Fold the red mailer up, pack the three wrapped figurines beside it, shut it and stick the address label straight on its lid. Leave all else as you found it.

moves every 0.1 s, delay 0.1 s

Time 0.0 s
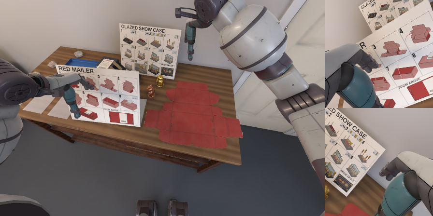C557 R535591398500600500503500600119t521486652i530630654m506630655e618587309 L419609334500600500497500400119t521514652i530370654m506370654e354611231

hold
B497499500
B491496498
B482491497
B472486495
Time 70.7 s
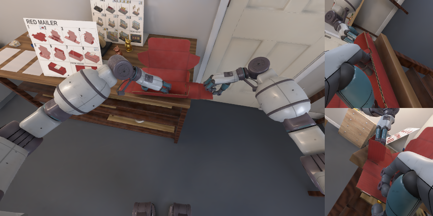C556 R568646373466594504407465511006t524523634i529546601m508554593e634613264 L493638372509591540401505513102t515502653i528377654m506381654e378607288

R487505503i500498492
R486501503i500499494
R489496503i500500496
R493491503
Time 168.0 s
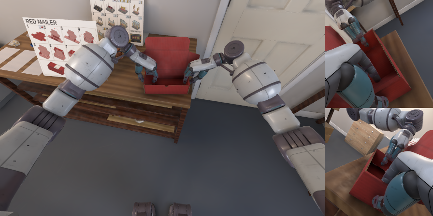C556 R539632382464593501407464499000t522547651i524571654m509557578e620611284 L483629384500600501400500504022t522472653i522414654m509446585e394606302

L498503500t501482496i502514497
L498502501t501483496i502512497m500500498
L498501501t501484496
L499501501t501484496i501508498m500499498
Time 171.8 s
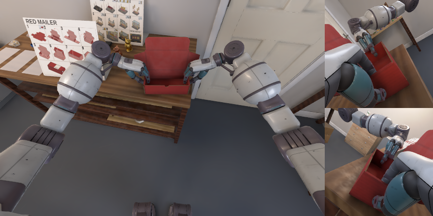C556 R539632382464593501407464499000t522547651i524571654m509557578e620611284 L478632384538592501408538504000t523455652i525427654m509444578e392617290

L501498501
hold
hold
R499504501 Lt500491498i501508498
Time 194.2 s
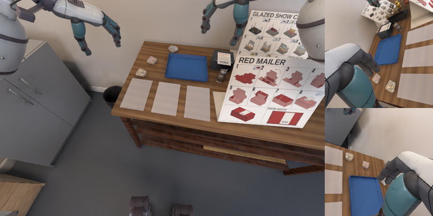C557 R554562371507599515427495569094t522501653i530615655m506616654e640575290 L445572371498598518411506454094t521500654i530385655m506385654e358584286

B507526500
B507525499
B507524499
B506523500
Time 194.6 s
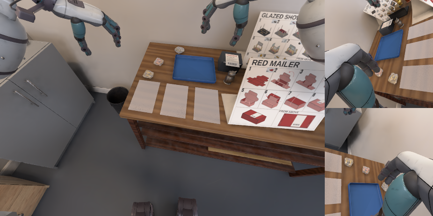C557 R554562371507599515427495569094t522501653i530615655m506616654e641575290 L445572371498598518411506454094t521500654i530385655m506385654e358584286

B506522500
B506520500
B506519500
B505519500
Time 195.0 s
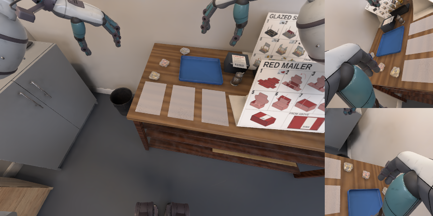C557 R554562371508599515427495569094t522501653i530615655m506616654e641575290 L445572371498598518411507454094t521500654i530385655m506385654e358584285

B505518499
B504516500
B504515500
B504514500
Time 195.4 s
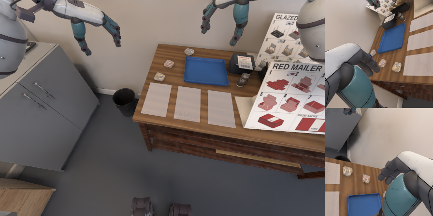C557 R554562371507599515427495569094t522501653i530615655m506616654e641575290 L445572371498598518411506454094t521500654i530385655m506385654e359584285

B504513500
B503512500
B503511500
B502509500
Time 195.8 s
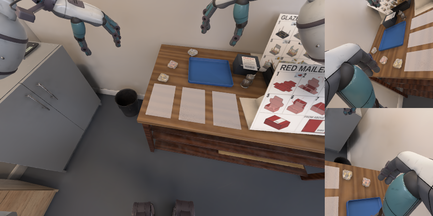C557 R554562371507599515427495569094t522501653i530615655m506616654e641575290 L445572371498598518411506454094t521500654i530385655m506385654e359584285

B502508500
B502506499
B502505499
B501504500
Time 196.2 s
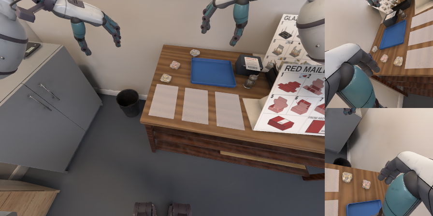C557 R554562371508599515427495569094t522501653i530615655m506616654e642575290 L445572371498598518411507454094t521500654i530385655m506385654e359584285

B501503501
B501502500
hold
hold
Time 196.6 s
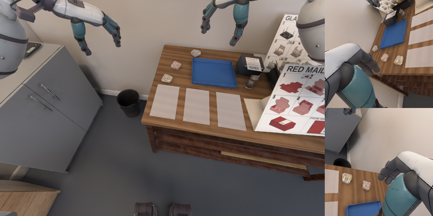C557 R554562371507599515427495569094t522501653i530615655m506616654e642575290 L445572371498598518411507454094t521500654i530385655m506385654e359584285

hold
hold
hold
R500499505 L503502502500499500500
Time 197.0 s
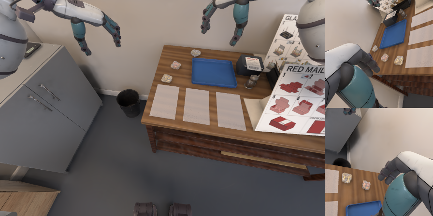C557 R554562371507599515427495569094t522501653i530615655m506616654e642575290 L445572371498598518411506454094t521500654i530385655m506385654e359584285

R500499512 L507504505
R500498521500499500500 L513506509500498500500
R500497529 L518508513500496500500
R500496537499498499500 L523512517499495500500
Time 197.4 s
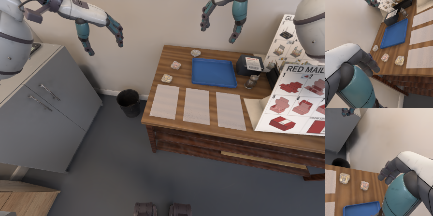C556 R554561377507599515427495568094t522501653i530615655m506616654e638574294 L449573373498598517413506452094t521500654i530385655m506385654e363585289

R500495544 L527514520499494501500
R500494550500498499500 L530515521500494501500
R501494552 L532515522501494500500
R501493553501498500500 L532515523501494500500
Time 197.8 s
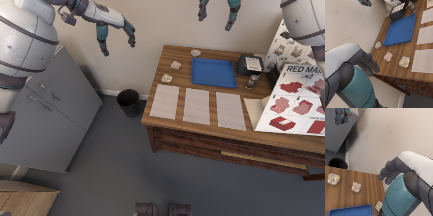C557 R554558397508599513425497566094t522501653i530615655m506616654e628569306 L461580382495599515417505444094t521500654i530385655m506385654e374589298

R500493553501498499500 L532516523500493500500
R500493554501498499500 L533516522500493500500
R500494554501498499500 L533516523500493501500
R500494553501498499500 L533516523500493501500
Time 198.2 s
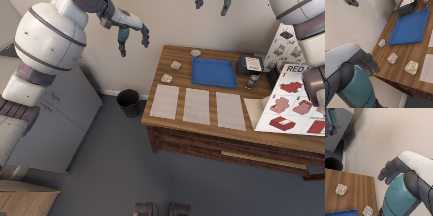C557 R554556420508599513423498564094t522501653i530615655m506616654e615561318 L475586392493599514423504436094t521500654i530385655m506385654e387592307

R500494552501498499500 L533516522501494500500
R501497550 L532515522501494500500
R501503545501499499500 L532515523501493500500
R503513538501499499500 L533516523500493500500
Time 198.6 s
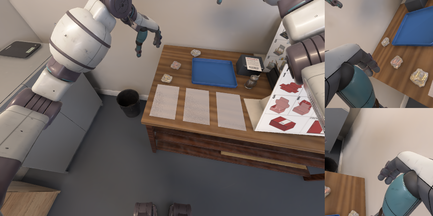C557 R555554442508599512421499561094t522501653i530615655m506616654e599549328 L489593401491599512430502429094t521500654i530385655m506385654e401594314

R504522531501499499500 L533516523500493500500
R505533523 L533516523501494501500
R506540515 L533515523501494501500
R508548509e502521498 L533516523500493500500
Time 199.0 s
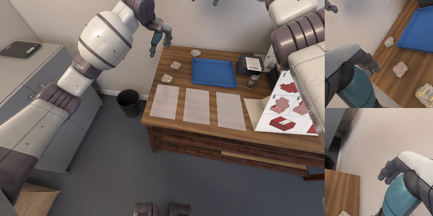C557 R556565454509599512420500560094t522501653i530615655m506616654e591548331 L503600411489599510437501422094t521500654i530385655m506385654e416594320

R508551507e504523496 L532516523501493500500
R508553505501499500500e502524496 L531515522501494500500
R507553504e501523496 L529514521501494500500
R506550504 L524512518501495500500
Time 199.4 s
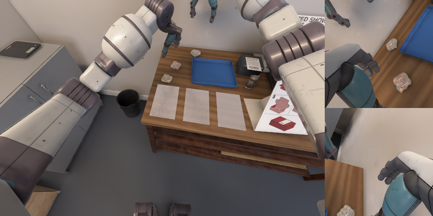C557 R560587457509599512420500560094t522501653i530615655m506616654e591558329 L517607421487599508445500416094t521500654i530385655m506385654e431593325

R506547504 L519510514501496500500
R505539504 L514506510501497500500
R503531503 L509505506500498500500
R502522501500500499500 L504502503
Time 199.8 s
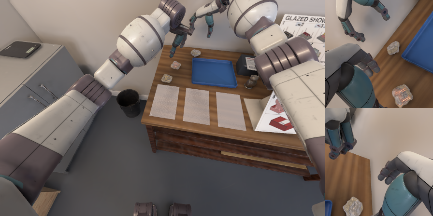C557 R562606459508599513420499560094t522501653i530615655m506616654e588564329 L524611426486599507450500413094t521500654i530385655m506385654e439592326

R502515501
R501507501 L500500500
hold
hold
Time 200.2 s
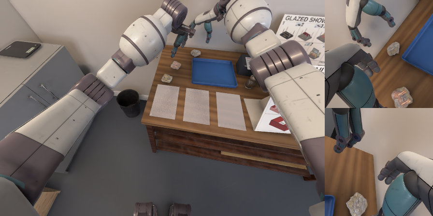C557 R563612459509599512420500560094t522501653i530615655m506616654e588565329 L525611427487599507451500413094t521500654i530385655m506385654e439592327

hold
hold
hold
R499507499500501500500t500501500i500499500m500498500 L501507499t500499500i500502500m500503500
R497515497500503500500 L503516498t500497500
